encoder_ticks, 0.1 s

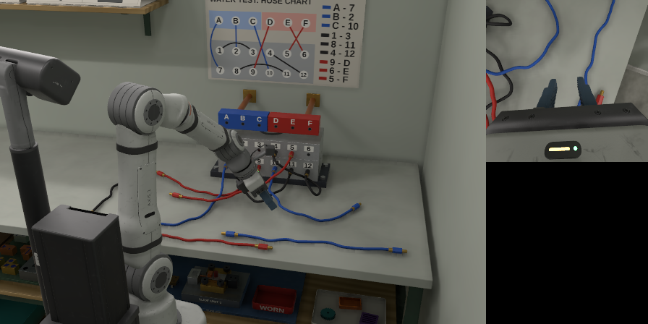R joints 16 -1 129 -41 33 74, 455 -196 956, 28 -45 -85, -85 -52 0, 36. Torso joints 377. Base. Camera -847 -581 1739, 85 30 -44, 33 -94 -1
2229,2042,3519,1582,2425,2888,36,377,0,0,2048

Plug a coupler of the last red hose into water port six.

2216,2032,3585,1517,2486,3118,36,377,0,0,2048
